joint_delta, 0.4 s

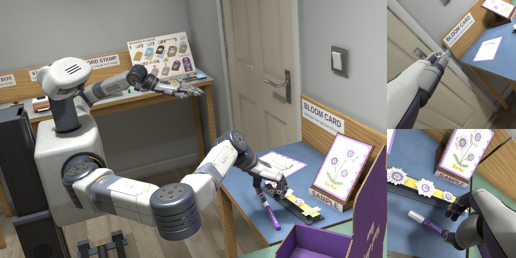R joints 101 61 -97 112 62 -74 65, 572 -282 71, 0 -2 -100, 99 -16 0, 24, tips 15 27 124, 24 66 125, 7 67 126, -10 40 66, -21 39 59. L joints 139 90 -116 127 89 -53 18, 477 301 194, 31 -14 -94, -85 40 -34, 29, tips 55 -104 74, 27 -143 97, 4 -153 102, -17 -145 97, -40 -123 85. Torso joints 550. Base. Camera 129 -1267 757, 22 90 -38, 95 -29 -13

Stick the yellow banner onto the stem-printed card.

R500500500500500500500540t500463499i493538499m499476455r500501499l500500500 Lt500500500i500500501m500500500r499500500l500500500
